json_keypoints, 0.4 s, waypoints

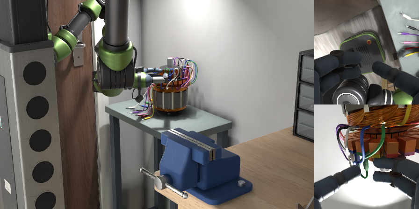R 480 130 170, 100 7 0, -7 100 0, 15, tips 0 -16 130, 12 17 131, -12 15 131. L 335 273 209, -18 8 -98, 86 -47 -19, 13, tips 0 16 130, 12 -14 131, -12 -14 131. Base. Camera -619 -1354 672, 55 77 -32, 81 -59 -1
{"right": {"points": [360.0, 122.0, 170.2, 480.9, 112.4, 169.9, 478.6, 147.8, 170.0], "thumb": [0.0, -16.3, 129.9], "index": [11.5, 17.3, 130.8], "middle": [-11.5, 15.1, 130.6]}, "left": {"points": [355.9, 263.4, 326.5, 349.1, 265.2, 205.5, 320.3, 280.7, 212.0], "thumb": [0.0, 16.0, 129.7], "index": [11.5, -14.4, 130.8], "middle": [-11.5, -14.4, 130.8]}, "base": [0.0, 0.0, 0.000]}

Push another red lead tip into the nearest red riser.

{"right": {"points": [335.0, 122.2, 175.4, 455.8, 112.4, 174.8, 453.7, 146.8, 175.1], "thumb": [0.0, -16.2, 130.0], "index": [11.5, 15.3, 130.8], "middle": [-11.5, 16.1, 130.9]}, "left": {"points": [355.2, 262.6, 326.9, 348.7, 264.7, 206.0, 319.9, 280.4, 212.4], "thumb": [0.0, 16.2, 130.0], "index": [11.5, -14.5, 130.7], "middle": [-11.5, -14.5, 130.7]}, "base": [-0.1, -0.1, 0.000]}
